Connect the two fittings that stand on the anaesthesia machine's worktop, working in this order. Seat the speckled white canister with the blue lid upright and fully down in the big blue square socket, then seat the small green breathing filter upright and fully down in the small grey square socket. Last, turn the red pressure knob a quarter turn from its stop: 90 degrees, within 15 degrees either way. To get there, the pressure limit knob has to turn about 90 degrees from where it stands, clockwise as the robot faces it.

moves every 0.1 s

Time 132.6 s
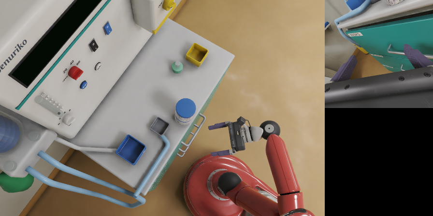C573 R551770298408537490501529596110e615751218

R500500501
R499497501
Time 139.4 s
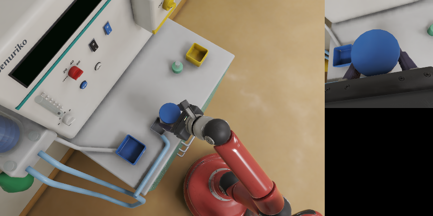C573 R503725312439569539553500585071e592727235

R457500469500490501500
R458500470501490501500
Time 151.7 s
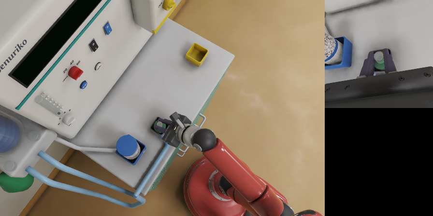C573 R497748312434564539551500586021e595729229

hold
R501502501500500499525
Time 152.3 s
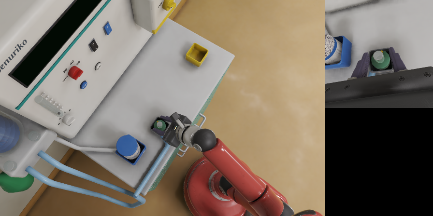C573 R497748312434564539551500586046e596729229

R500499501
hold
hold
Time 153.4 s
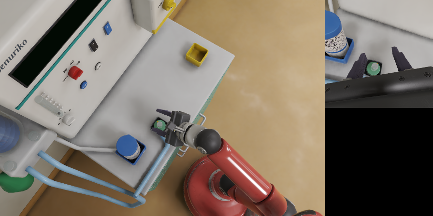C573 R495728312430556544519455587064e597728233

R484480507531480491500
R483480506531480491500
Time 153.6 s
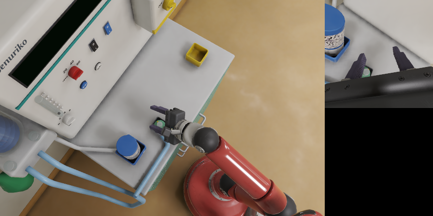C573 R491724313427551546502435576064e597727236

R484480506531481490500
R484480506532483490500
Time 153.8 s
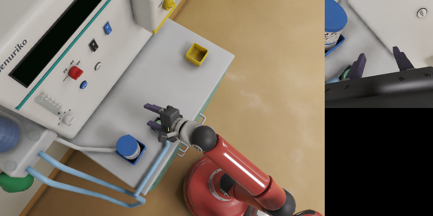C573 R487719314424546546486420558064e596727240

R484480506533484490500
R484479506533484490500
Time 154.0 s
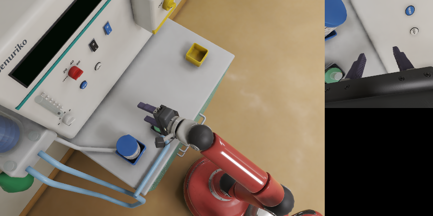C573 R484715316422541547473410534064e595726243

R485480506533485490500
R485480506533486490500
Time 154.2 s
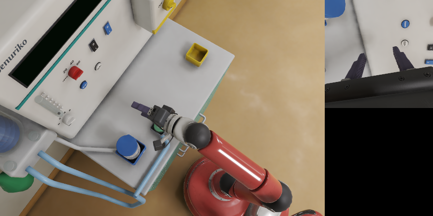C573 R480711317420536548463407507064e594725246

R485480506534488490500
R484479506535488490500
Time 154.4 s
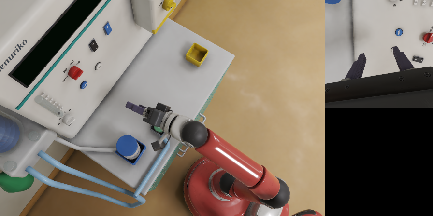C573 R477706318418530548456413480064e592725248

R485479506535489490500
R485479506535491490500
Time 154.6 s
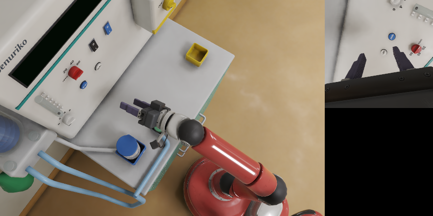C573 R473702319416525548452426454064e590725251

R485480506535492489500
R485480506535493489500
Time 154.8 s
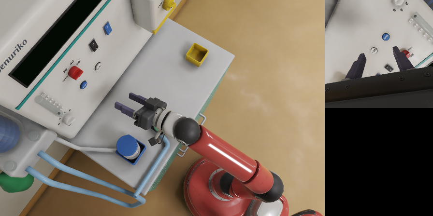C573 R469697321415519549449445433064e587724253

R485479506536494489500
R486479506536495489500
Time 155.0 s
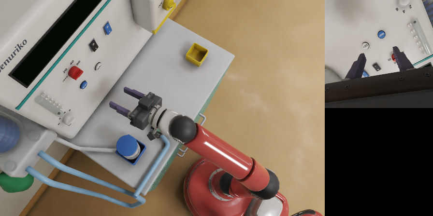C573 R466693322414514549449470420064e584724255

R486479505536495490500
R486479505536496490500
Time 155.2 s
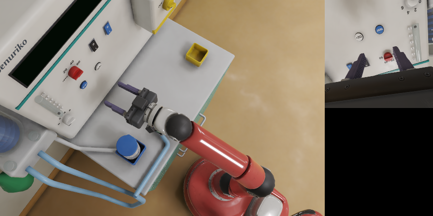C573 R463689323414510549450491414064e581724257

R486479506536498489500
R486479506536499489500
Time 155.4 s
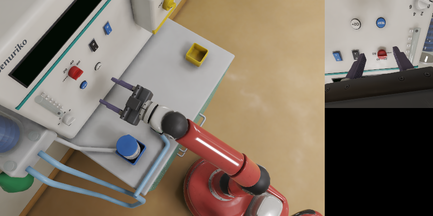C573 R459684324413503549453525415064e577724259

R485479505537498490500
R486480505536499491500
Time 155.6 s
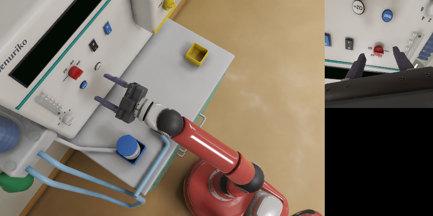C573 R456680325412499548456545422064e572725260

R490483505530500492500
R493487503522500494500
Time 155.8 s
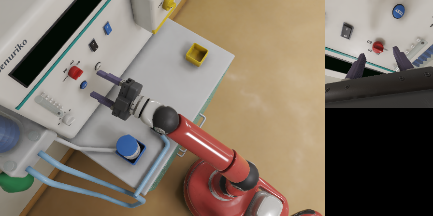C573 R452676327412492546462570440064e569725262

R497492501512499497500
R500496500504500499500
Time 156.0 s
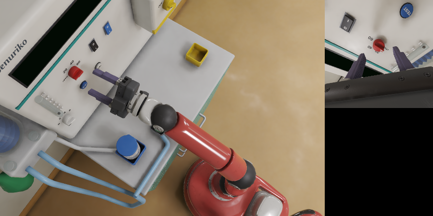C573 R451674327411490545465577447064e567726263

R502499500
hold
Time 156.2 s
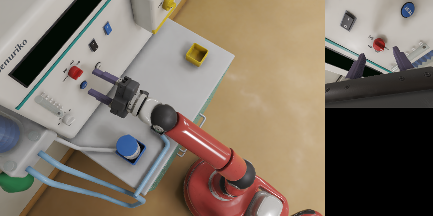C573 R451674327411490545465578448064e567726263

R500499502
R490498506
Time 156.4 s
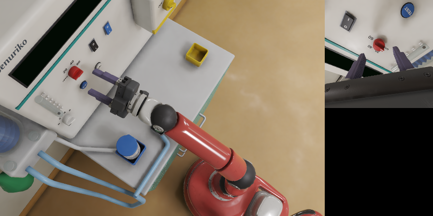C573 R451674327411490545465578448064e567726263

R479498511500499500500
R475498513
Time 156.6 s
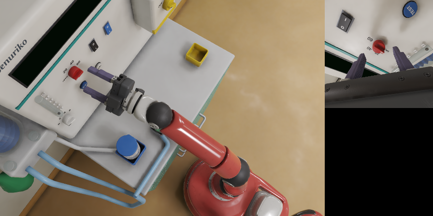C573 R446674329411491545465578448064e561727266

R479496512
R484496509500500501500
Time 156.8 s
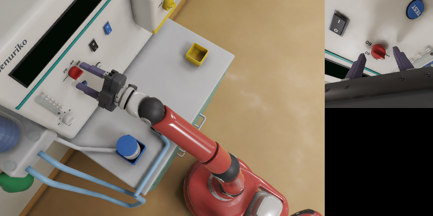C573 R441673332411491545466578447064e554730270

R489497507
R495498504
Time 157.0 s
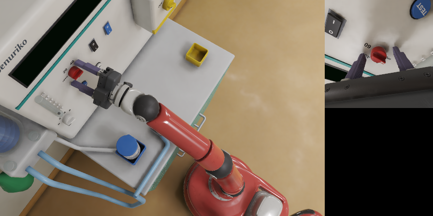C573 R438673334411490545465578448064e549732272

R500498501
hold
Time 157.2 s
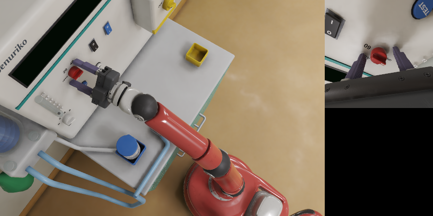C573 R437673334411490545465578448064e549732273

R502499500500500500460
R502500500500500500460
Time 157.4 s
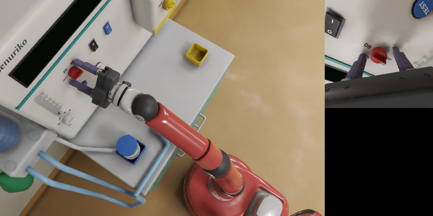C573 R437673334411490545465578448056e549732272

R502499500500500500466
hold
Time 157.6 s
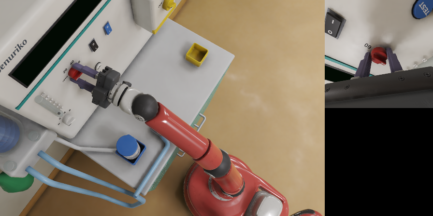C573 R437673334411490545465578448035e549732272

R501499500
hold
R501499500499500501500
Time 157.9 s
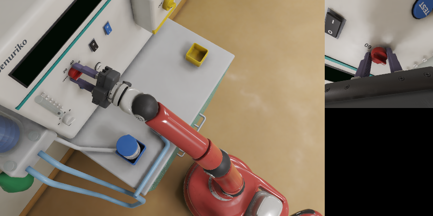C573 R437673334411490545465578448035e549732272

R501499500496500503500
R501499500492500506500
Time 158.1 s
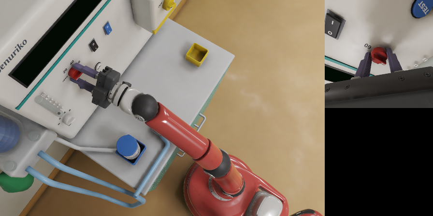C573 R437673334411490545464576446035e549732272

R501499500488500508500
R501499500485500510500
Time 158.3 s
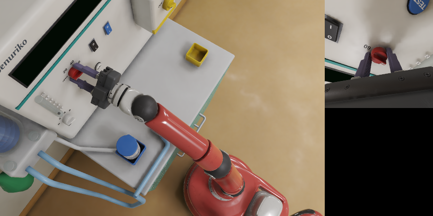C573 R437673334412489546460569439035e549732271

R501499500484500510500
R501499500485500510500
